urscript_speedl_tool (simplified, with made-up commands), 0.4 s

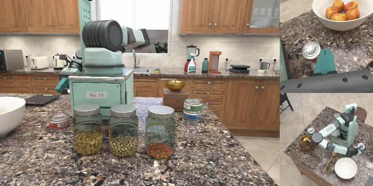R -380 196 846, -35 62 -70, -89 0 45, 0. Camera 1250, 0 24 97, 100 -1 0

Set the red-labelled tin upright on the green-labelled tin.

speedl(in_tool([0.002, -0.038, 0.058, 0.26, 0.00, -0.21]), a=5)
rq_move(67)
